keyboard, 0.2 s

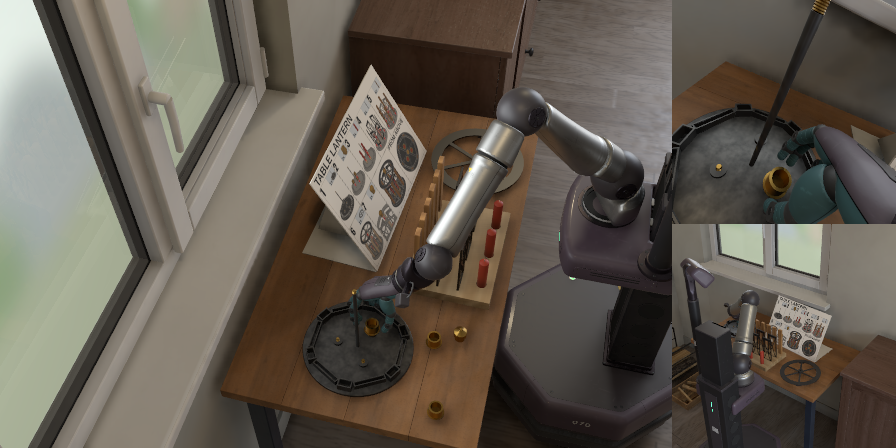R -6 1585 1037, -10 97 -24, -92 0 40, 49, tips 16 15 124, 23 80 125, 7 79 125, -10 40 66, -21 39 59. Base. Camera 1631, -4 77 64, 100 5 0

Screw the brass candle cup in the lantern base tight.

> x2 thumb 0 2 0 index 0 -2 0 middle 0 -2 0
